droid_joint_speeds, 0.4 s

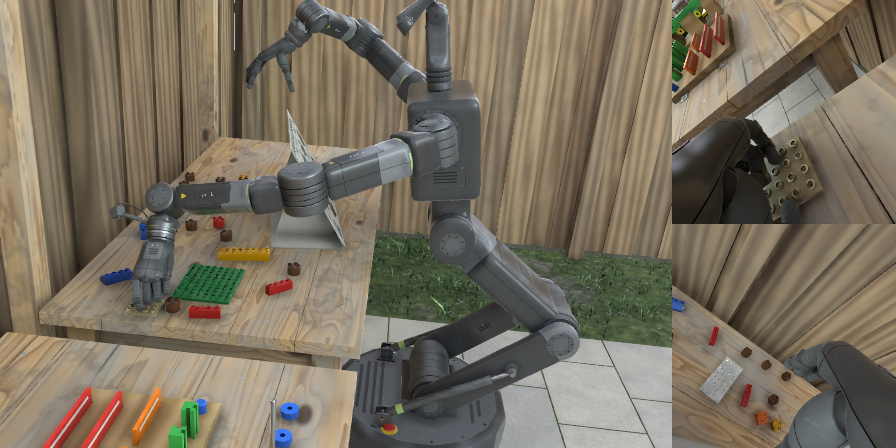R joints 131 42 -90 106 -94 88 -116, 498 -148 354, 0 0 -100, 100 1 0, 96, tips 15 -12 123, 21 106 124, 4 106 125, -13 107 122, -28 104 102. L joints 84 37 -86 44 49 -86 105, 623 498 3, 1 0 -100, 6 -100 0, 23, tips 16 -20 107, 17 -73 106, 6 -44 75, -10 -40 66, -22 -39 60. Torso joints 196. Base. Camera 136 1692 724, 8 -92 -38, -99 -11 6

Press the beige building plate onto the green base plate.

[0.00, 0.00, 0.00, 0.00, 0.00, 0.00, 0.00, 0.00, 0.000, 0.000, 0.000, 0.000, 0.000, 0.000, 0.000, 0.000, 0.000, 0.000, 0.000, 0.000, 0.000, 0.000, 0.000, 0.00, 0.00, 0.00, 0.00, 0.00, -0.01, 0.00, 0.82, 0.003, -0.014, 0.001, 0.000, 0.010, 0.002, 0.000, 0.000, 0.000, 0.000, 0.000, 0.000, 0.000, 0.000, 0.000, 0.000, 0.000, 0.000, 0.000]
